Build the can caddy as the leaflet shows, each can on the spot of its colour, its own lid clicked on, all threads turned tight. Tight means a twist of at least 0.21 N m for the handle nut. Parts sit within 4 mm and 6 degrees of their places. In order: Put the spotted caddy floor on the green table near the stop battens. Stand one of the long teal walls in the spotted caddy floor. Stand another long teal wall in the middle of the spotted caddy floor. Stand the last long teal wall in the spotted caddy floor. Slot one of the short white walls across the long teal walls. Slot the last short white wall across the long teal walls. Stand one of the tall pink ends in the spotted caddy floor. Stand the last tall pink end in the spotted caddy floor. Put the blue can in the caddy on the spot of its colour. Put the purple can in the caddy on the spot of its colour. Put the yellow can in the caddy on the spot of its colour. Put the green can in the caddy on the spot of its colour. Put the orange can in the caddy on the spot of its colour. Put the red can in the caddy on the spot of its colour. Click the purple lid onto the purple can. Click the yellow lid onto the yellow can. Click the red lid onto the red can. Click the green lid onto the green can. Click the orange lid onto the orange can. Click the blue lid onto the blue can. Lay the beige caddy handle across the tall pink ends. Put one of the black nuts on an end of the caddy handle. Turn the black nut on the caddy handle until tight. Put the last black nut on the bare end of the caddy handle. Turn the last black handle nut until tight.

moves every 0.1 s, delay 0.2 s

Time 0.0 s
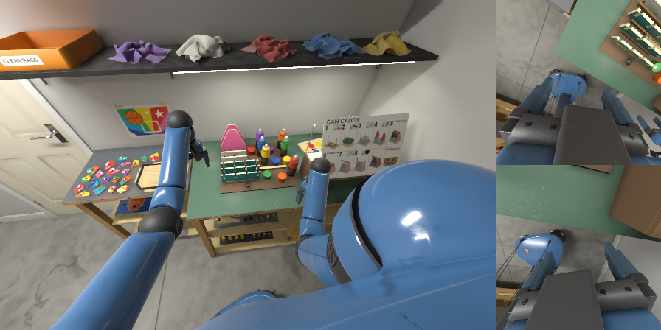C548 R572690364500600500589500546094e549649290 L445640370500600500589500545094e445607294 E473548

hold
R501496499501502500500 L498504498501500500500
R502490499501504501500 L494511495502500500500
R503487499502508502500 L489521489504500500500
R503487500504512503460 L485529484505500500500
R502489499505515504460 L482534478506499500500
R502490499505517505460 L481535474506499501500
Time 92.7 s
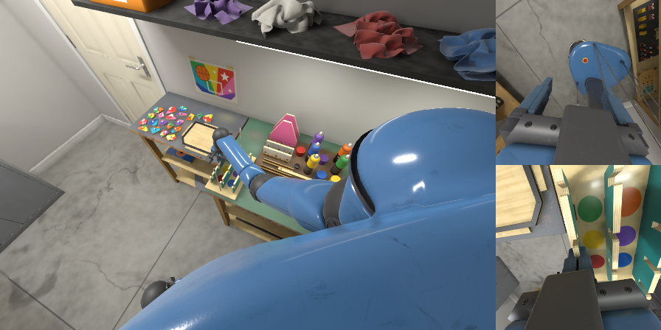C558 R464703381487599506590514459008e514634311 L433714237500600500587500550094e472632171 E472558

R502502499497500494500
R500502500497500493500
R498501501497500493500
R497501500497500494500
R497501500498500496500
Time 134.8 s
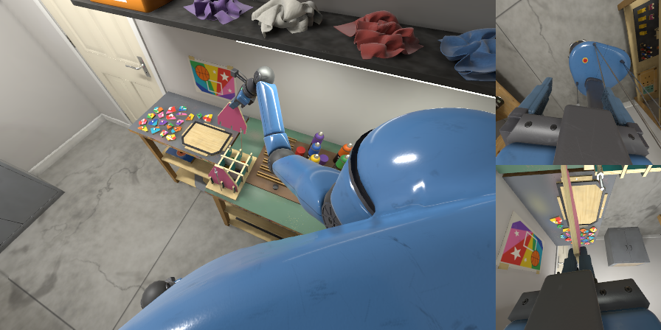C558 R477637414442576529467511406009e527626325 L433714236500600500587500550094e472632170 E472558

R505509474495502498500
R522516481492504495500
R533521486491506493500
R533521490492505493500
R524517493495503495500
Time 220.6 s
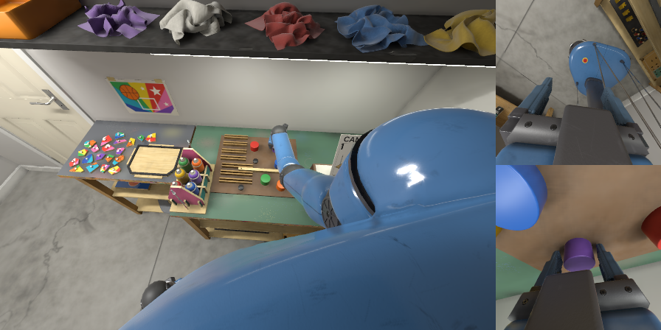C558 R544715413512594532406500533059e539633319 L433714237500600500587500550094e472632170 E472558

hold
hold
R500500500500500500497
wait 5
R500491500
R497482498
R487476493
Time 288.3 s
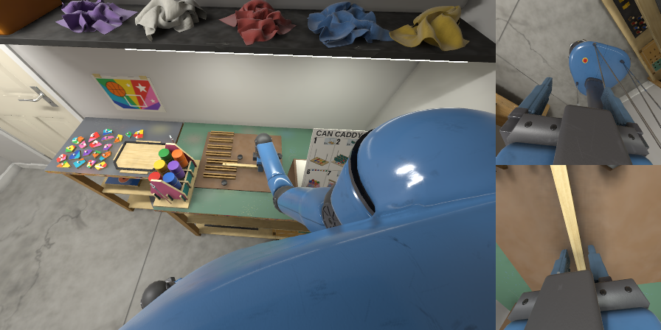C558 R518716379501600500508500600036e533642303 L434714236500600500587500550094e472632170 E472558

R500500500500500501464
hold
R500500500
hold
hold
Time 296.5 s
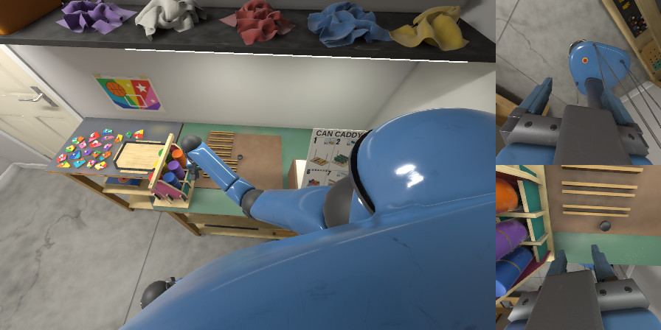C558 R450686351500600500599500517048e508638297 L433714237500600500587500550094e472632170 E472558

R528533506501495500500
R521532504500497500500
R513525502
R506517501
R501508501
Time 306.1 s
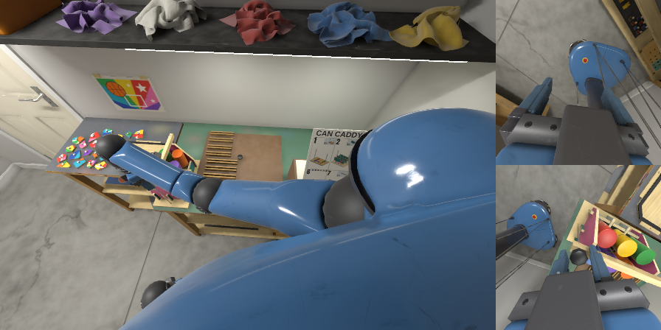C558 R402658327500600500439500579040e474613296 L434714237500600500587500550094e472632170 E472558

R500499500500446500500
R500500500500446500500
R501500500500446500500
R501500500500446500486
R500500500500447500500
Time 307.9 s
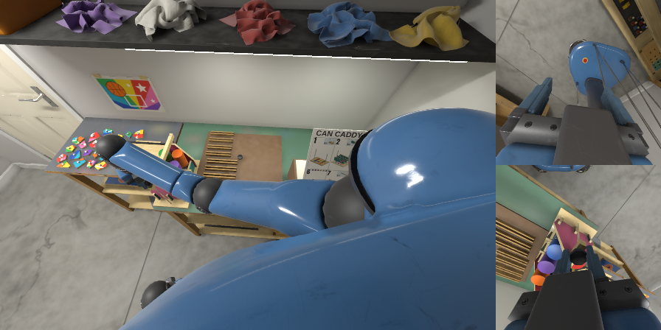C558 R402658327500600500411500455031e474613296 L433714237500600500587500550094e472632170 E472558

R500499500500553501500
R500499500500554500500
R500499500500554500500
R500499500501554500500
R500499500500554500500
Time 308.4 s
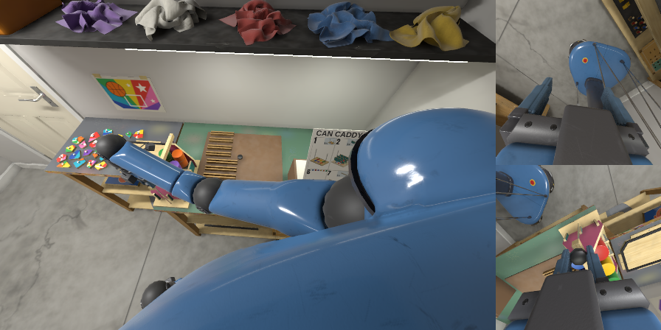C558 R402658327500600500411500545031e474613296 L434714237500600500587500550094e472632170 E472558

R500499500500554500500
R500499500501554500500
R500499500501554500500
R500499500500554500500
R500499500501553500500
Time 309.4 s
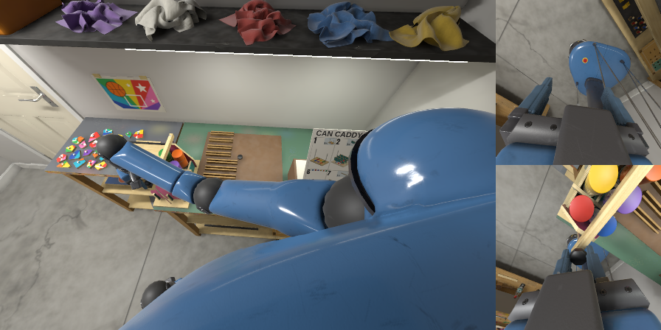C558 R402659327500600500588501548031e474613296 L433714237500600500587500550094e472632170 E472558

R500499500500554499500
R500499499500554499500
R500499499500554500500
R500499500500554500500
R500499500500554499500
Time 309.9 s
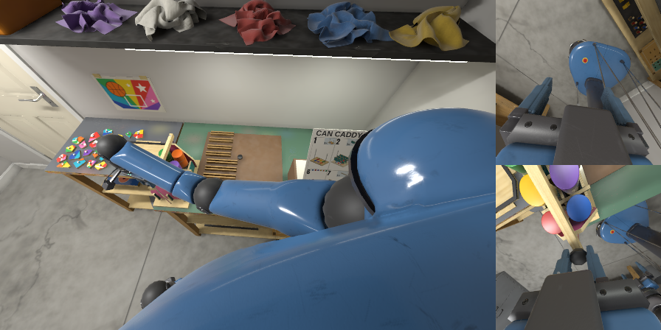C558 R402659327500600500586500449031e474614296 L433714236500600500587500550094e472632170 E472558

R500499500500554500510
R500499500500554500500
R500499500500546500500
R500499499500508500500
R500499499500467499500
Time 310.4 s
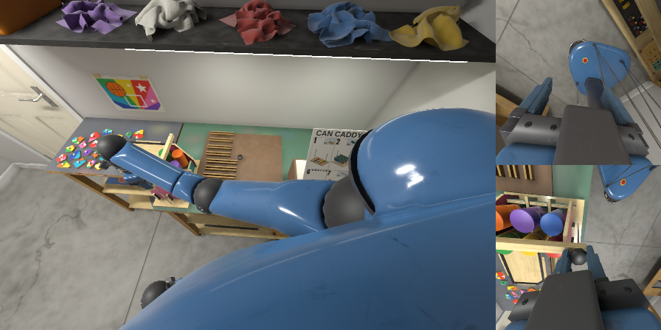C558 R402659327500600500509500400031e474613296 L433714237500600500587500550094e472632170 E472558

R500500500500449500500
R500500500500446500500
R501500500500446500500
R500500500500446500500
R500500500500446500500
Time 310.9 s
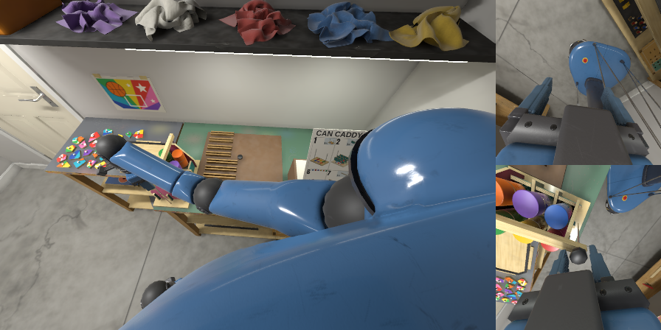C558 R402658327500600500555500417041e474613296 L434714237500600500587500550094e472632170 E472558

R500499500500447499500
R501500500500446499500
R500500500499446500500
R500500500499447500500
R500499500500447500500
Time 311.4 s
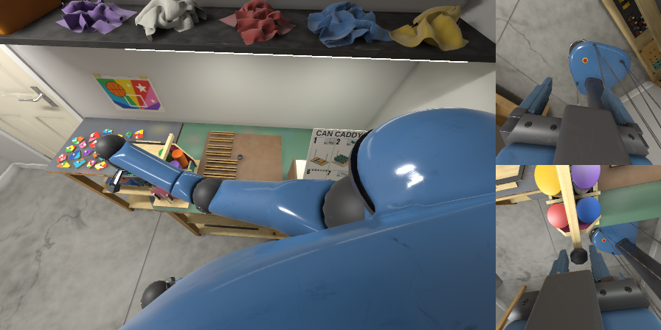C558 R402658327500600500600500505041e474613296 L433714237500600500587500550094e472632170 E472558

R501500500500446500500
R500500500500446500500
R500500500500446500500
R500499499500446500500
R500499499500446500500
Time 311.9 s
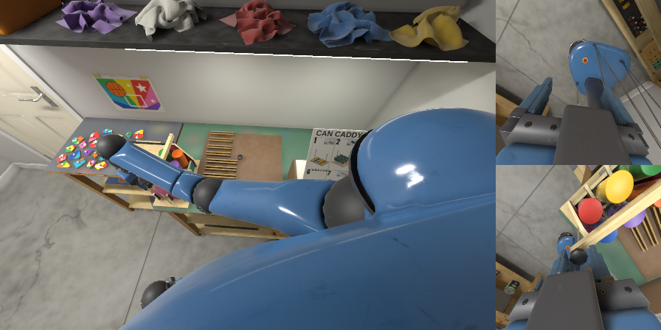C558 R402658328500600500546500589041e474613296 L433714237500600500587500550094e472632170 E472558

R500500500500446500500
R500500500500447500500
R500500500500447500500
R500500500500446500500
R501499500500446500500
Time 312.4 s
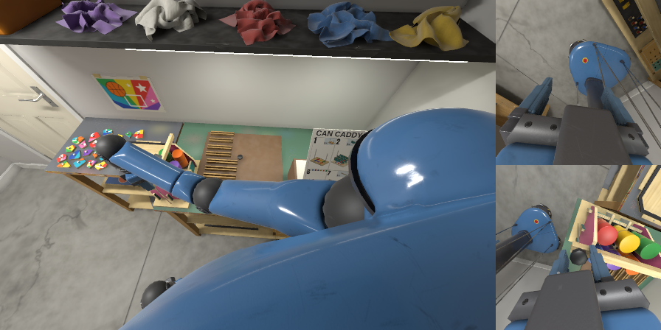C558 R402658327500600500439500579041e474613296 L433714237500600500587500550094e472632170 E472558

R501499500500446500500
R500500500500446500500
R500500500500447500500
R500500500500447500485
R500500500500446500500
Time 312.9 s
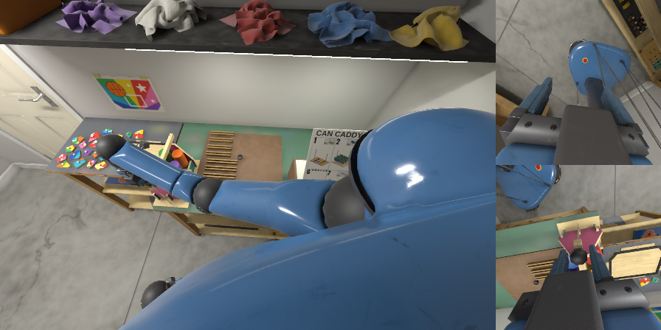C558 R402658327500600500400500497041e474613296 L433714237500600500587500550094e472632170 E472558

R500500500500450500500
R500499500500469500500
hold
hold
R500499500500500500494
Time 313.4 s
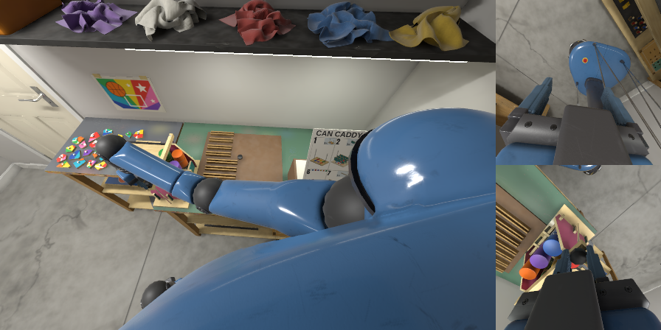C558 R402658327500600500438500421031e474613296 L433714237500600500587500550094e472632170 E472558

hold
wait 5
R499499500500523500500
R499499500500546500500
R499499500500553500500
R499499500500554500500
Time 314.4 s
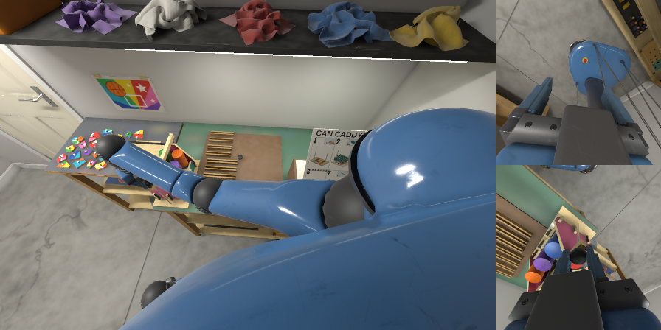C558 R402658328500600500422500437031e474613296 L433714237500600500587500550094e472632170 E472558

R499499500500554500500
R499499500500554500500
R499499500500554500500
R499499500500554500500
R499499500501554500500
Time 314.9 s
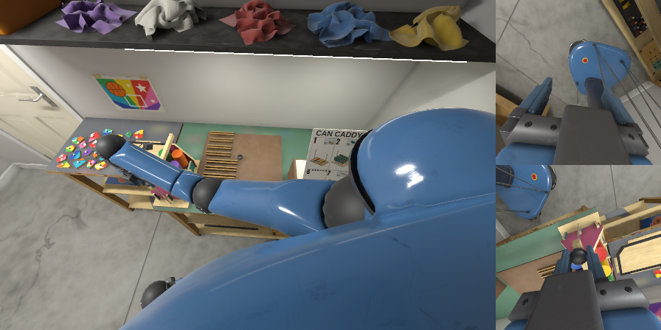C558 R402658327500600500406500535031e474613296 L433714237500600500587500550094e472632170 E472558

R499499500501554500500
R499498500500553500500
R499498500500554500500
R499498500501554500500
R499498500501554500500
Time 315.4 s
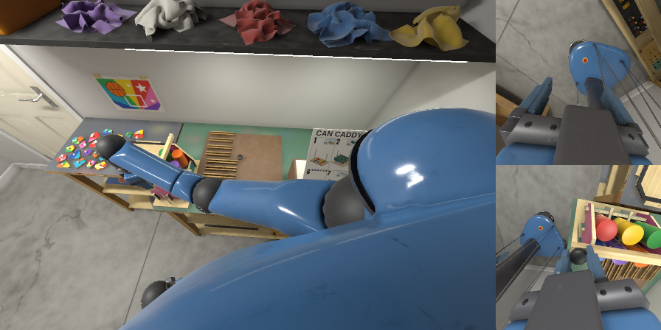C558 R402658327500600500483501598031e474613296 L433714236500600500587500550094e472632170 E472558

R499498500501554500500
R499498500501554500500
R499498500501553500500
R499498500501554500500
R499498500501554500500
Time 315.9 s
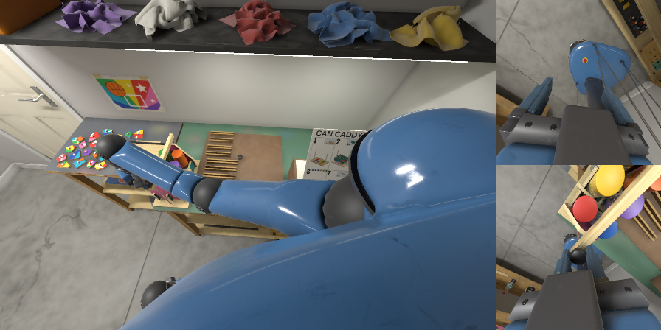C558 R402659327500600499576500565031e474613296 L433714236500600500587500550094e472632170 E472558

R499498500501554500500
R499498500501554500500
R499498500500553500500
R499498500500553500500
R500498500500554500500
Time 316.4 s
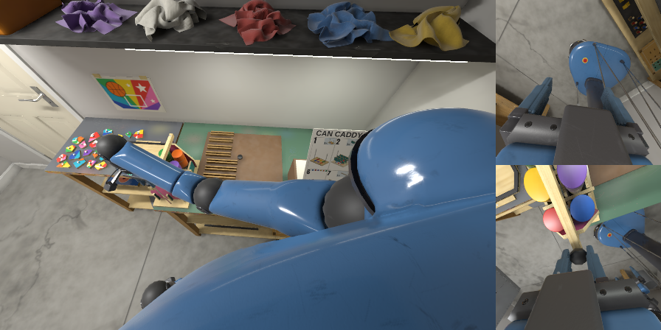C558 R402659327500600500594500467031e474613296 L433714236500600500587500550094e472632170 E472558

R500498500500554500500
R499498500500554499510
R499498500500554500500
R499498500500546500500
R500498500500508500500
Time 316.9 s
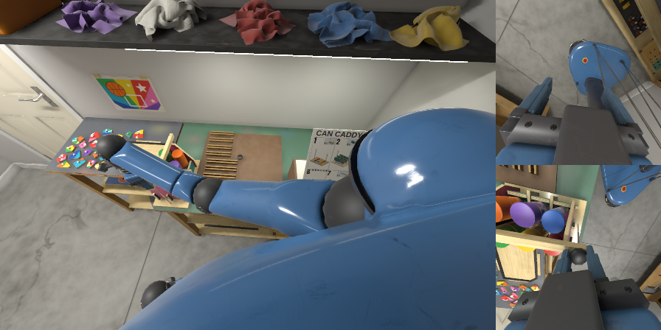C558 R402658327500600500510500400035e474613296 L433714237500600500587500550094e472632170 E472558

R501500500500467500500
R501501500500449500500
R500500500500446500500
R500500499500446500500
R500500499500447500500
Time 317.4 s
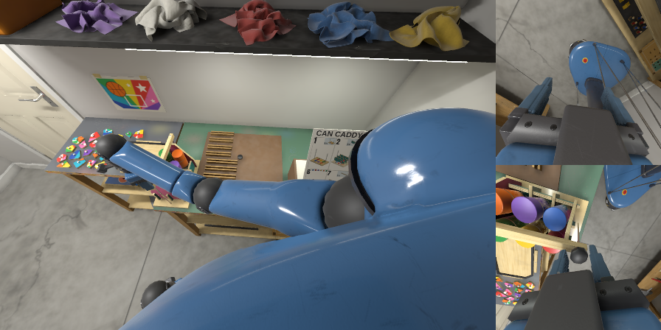C558 R402658328500600500546500411041e474613296 L434714237500600500587500550094e472632170 E472558

R501500500500447499500
R500500500500446500500
R500499500500446500500
R501500500500446500500
R500500500500446500500
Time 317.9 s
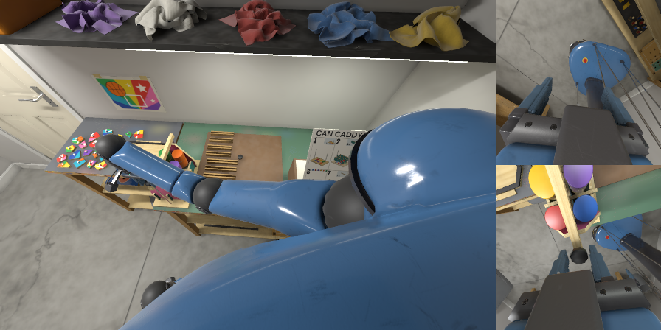C558 R402658327500600500600500495041e474613296 L434714237500600500587500550094e472632170 E472558

R500500500500446500500
R500499500500446500500
R500499500500447500500
R500500500500447500500
R500500500500446500500
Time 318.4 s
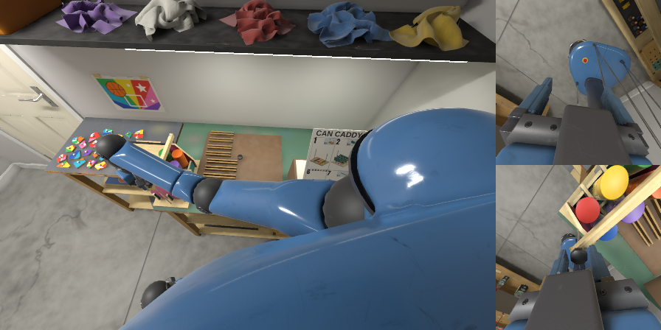C558 R402658327500600500555500583041e474613296 L433714237500600500587500550094e472632170 E472558

R500500500500446500500
R500499500500446500500
R501499500500446500500
R501500500500446500500
R500500500500447500500
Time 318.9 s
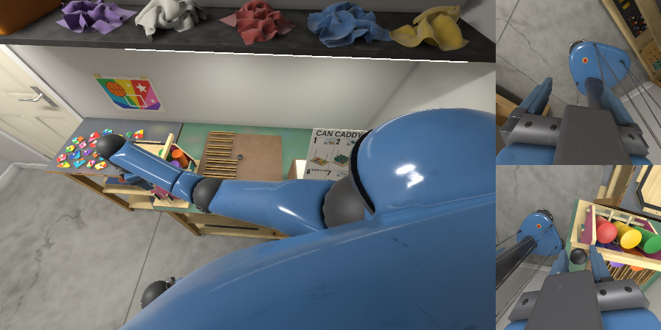C558 R402658327500600500447500585041e474613296 L433714237500600500587500550094e472632170 E472558

R500500500500447500500
R500500500500446500500
R500500500500446500500
R500499500500446500500
R500499500500446500485
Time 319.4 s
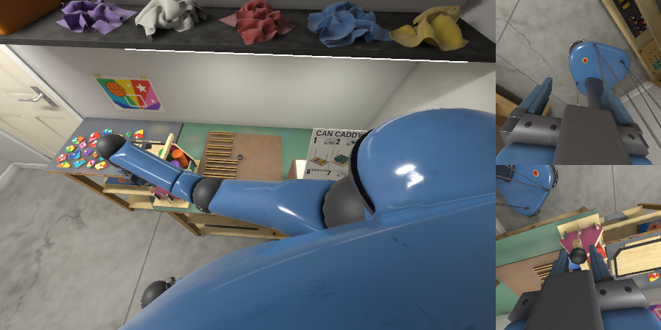C558 R402658328500600500400500508041e474613296 L433714237500600500587500550094e472632170 E472558

R500500499500446500500
R500500499500450501500
R500500500500470501500
R500500500500490500500
hold
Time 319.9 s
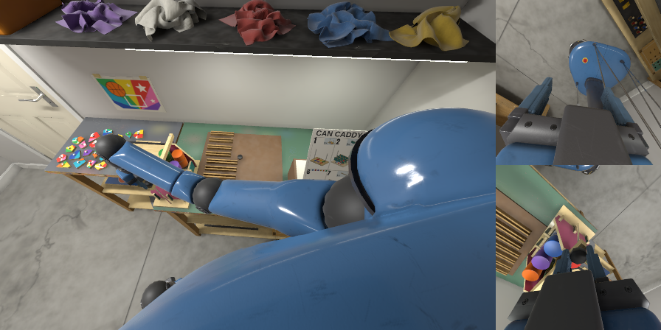C558 R402658327500600500437500423031e474613296 L433714237500600500587500550094e472632170 E472558

R500500500500500500494
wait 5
R500501500
hold
hold
R500501500500523500500
R500501500500546500500
R500501500500554500500
R500501500500555500500
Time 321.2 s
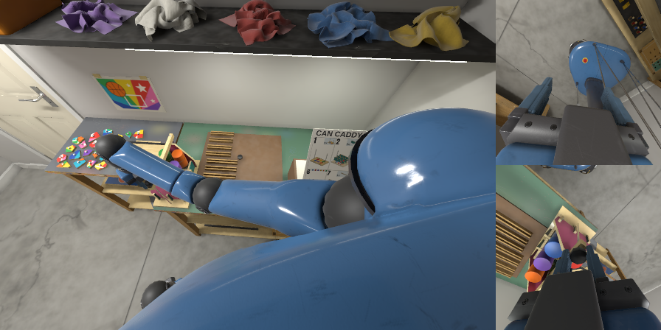C558 R402658328500600500422500437031e474613296 L433714237500600500587500550094e472632170 E472558

R500501500500554500500
R500501500500554500500
R500501500500554500500
R499501500500554500500
R499501500500555500500
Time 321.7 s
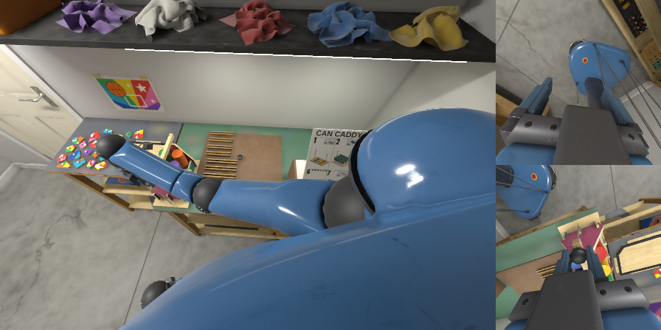C558 R402658328500600500410500544031e474613296 L433714237500600500587500550094e472632170 E472558

R499500500501555500500
R499500500501554500500
R499500500500553500500
R499500500500553500500
R499500500500554500500
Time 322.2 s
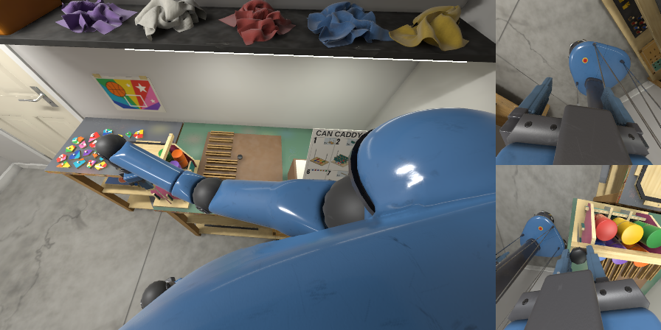C558 R402658327500600500483500599031e474613296 L433714237500600500587500550094e472632170 E472558

R499500500501554500500
R499500500501554500500
R499500500500554500500
R499500500500554500500
R499500500500554500500
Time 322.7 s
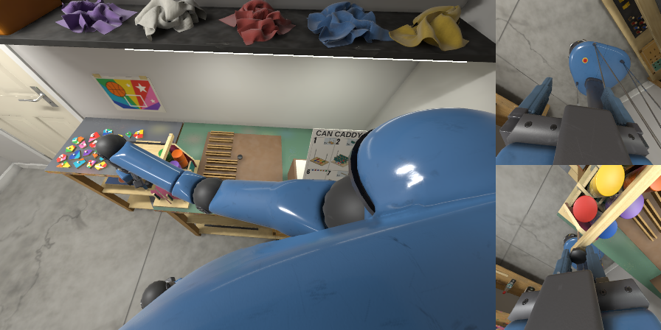C558 R402658327500600500576500565031e474613296 L433714237500600500587500550094e472632170 E472558

R499500500500554500500
R500500500500554499500
R500500500500554499500
R500500500500553499500
R500500500500554499500
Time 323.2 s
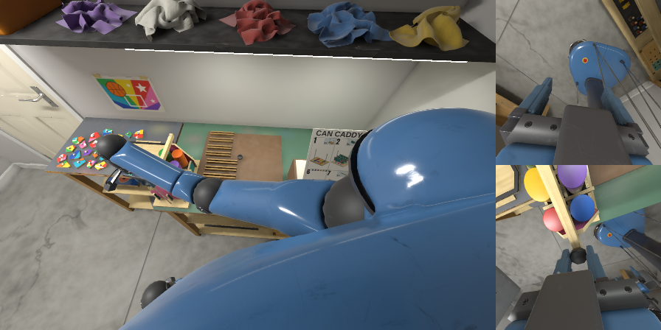C558 R402658327499600500591500457031e474613296 L433714237500600500587500550094e472632170 E472558

R500500500500554499500
R500500500500551500510
R500500500500538500500
R500500500500525499500
R500500500500519500500
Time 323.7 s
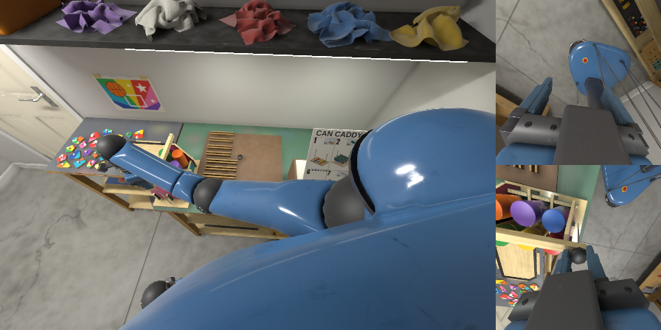C558 R402658327499600500525500403032e474613296 L433714237500600500587500550094e472632170 E472558

R500499500500518500500
R500500500500518500500
R500500500500512500500
R501500500500486500500
R500499500500460500500
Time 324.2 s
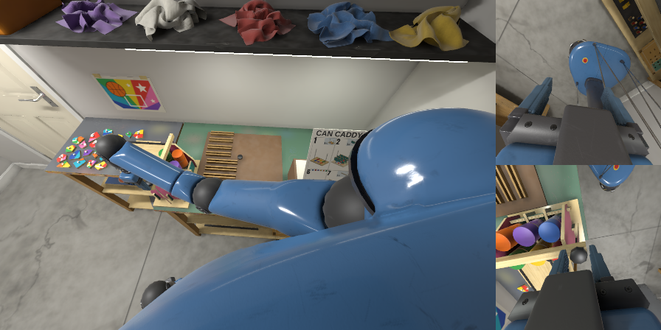C558 R402658328500600500488500401041e474613296 L433714237500600500587500550094e472632170 E472558

R500500500500448500500
R500500500500446500500
R500500500500447500500
R500499500500446500500
R500499500500446500500
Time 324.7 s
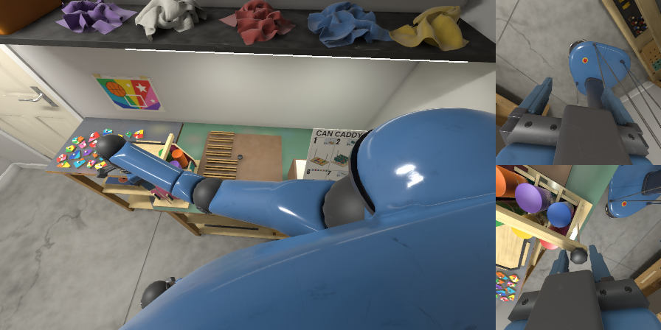C558 R402659328500600500571500430041e474613296 L434714237500600500587500550094e472632170 E472558

R500500500500446500500
R500500500500446500500
R501500499500446500500
R501500499500447499500
R500500500500447499500
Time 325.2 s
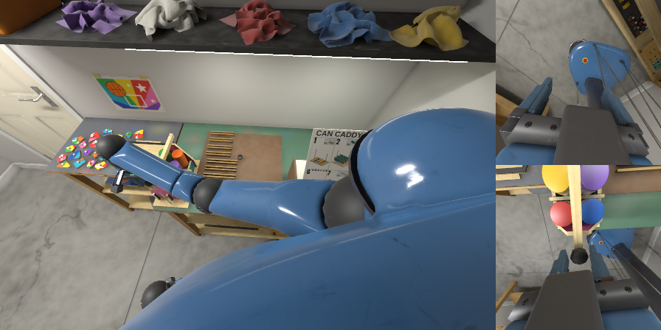C558 R402658328499600500599500516041e474613296 L434714237500600500587500550094e472632170 E472558

R500499500500446500500
R500499500499446500500
R500500500500446500500
R500500500500446500500
R500500500500446500500
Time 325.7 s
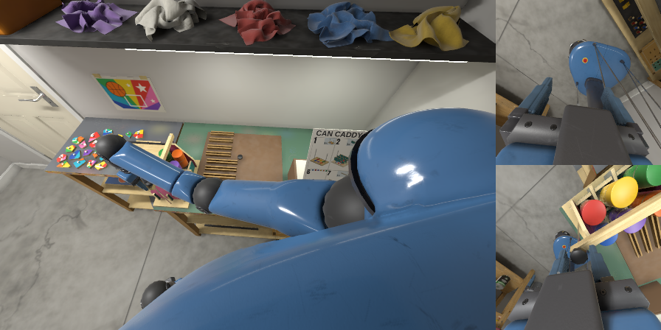C558 R402658327500600500537500593041e474613296 L434714237500600500587500550094e472632170 E472558

R500499500500447500500
R500500500500447500500
R500500500500446500500
R500500500500446500500
R500499500500446500500
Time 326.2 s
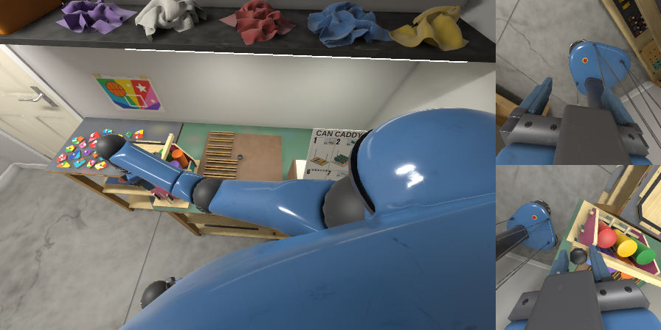C558 R402659327500600500431500572041e474613296 L433714237500600500587500550094e472632170 E472558

R501499500500446500500
R501500500500446500500
R500500500500447500500
R500500500500447500485
R500500500500446500500
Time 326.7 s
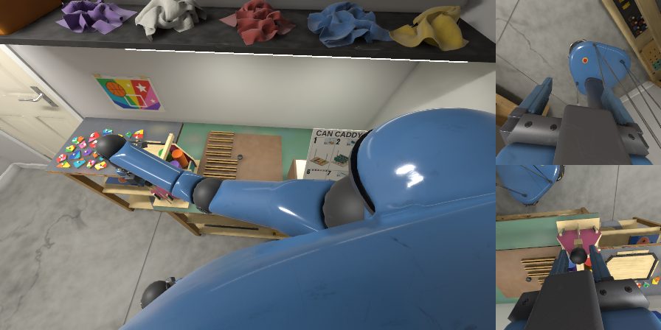C558 R402658328500600500401500487041e474613296 L433714237500600500587500550094e472632170 E472558

R500500500500450500500
R500499500500469500500
hold
hold
R500499500500500500500
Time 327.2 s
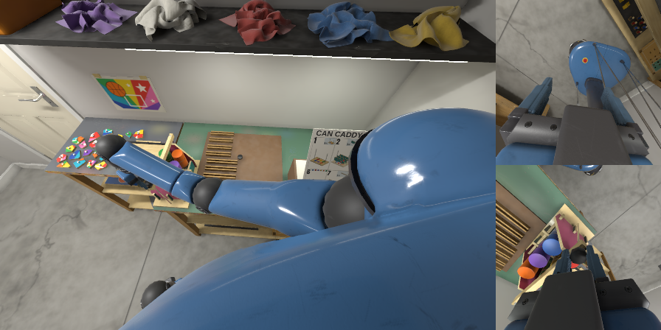C558 R402658328500600500439500420031e474613296 L434714237500600500587500550094e472632170 E472558

R500499500500500500494
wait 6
R500498500500523500500
R500498500500546500500
R500498499500553500500
R500498499500554500500
R500498499500554500500
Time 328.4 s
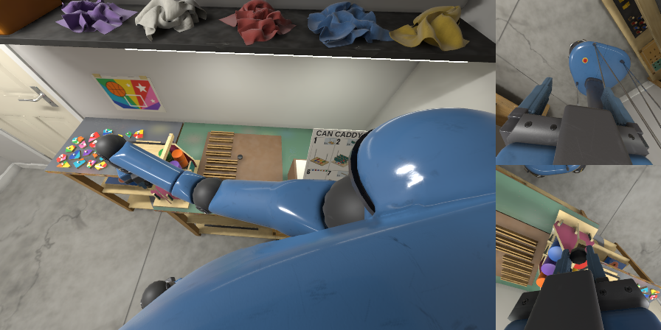C558 R402659327500600500407500464031e474613296 L434714236500600500587500550094e472632170 E472558

R500498499500553500500
R500498499500553500500
R500498500501554500500
R499498500501554500500
R499498500500554500500
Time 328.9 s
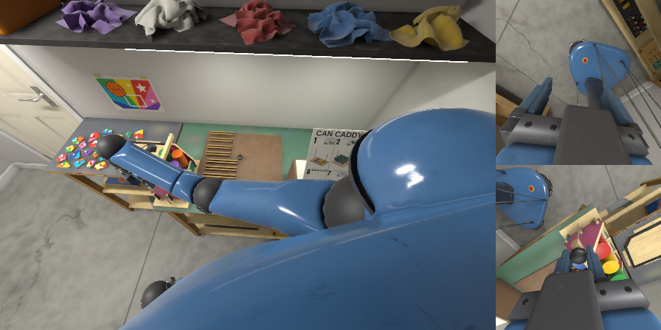C558 R402659327500600500416500554031e474613296 L433714236500600500587500550094e472632170 E472558

R499498500500554500500
R499498500500554500500
R499498500501554500500
R499498500501554500500
R499498500501554500500
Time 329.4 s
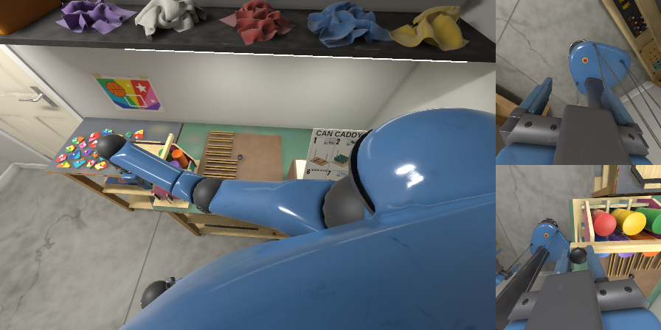C558 R402659327500600500514500599031e474613296 L433714236500600500587500550094e472632170 E472558

R499498500501554500500
R499498500501554500500
R499498500501553500500
R499498500501554500500
R500498501500554500500
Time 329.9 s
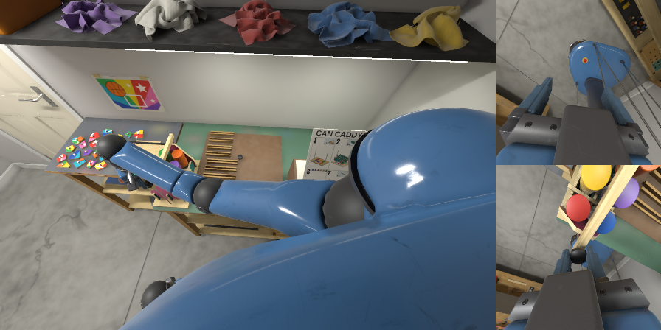C558 R402659327500600500588501548031e474613296 L433714236500600500587500550094e472632170 E472558

R500498501500554499500
R500498501500554499500
R500498500500554500500
R500498500500554500500
R500498500500554499500
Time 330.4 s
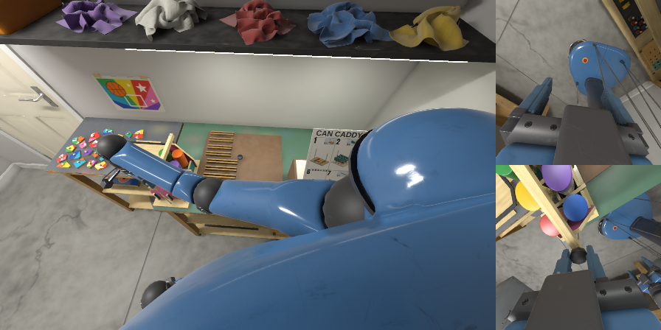C558 R402659327500600500586500449031e474613296 L434714237500600500587500550094e472632170 E472558

R500498500500553499510
R500498500500554500500
R500498500500546500500
R500498500500508500500
R501499500500467499500
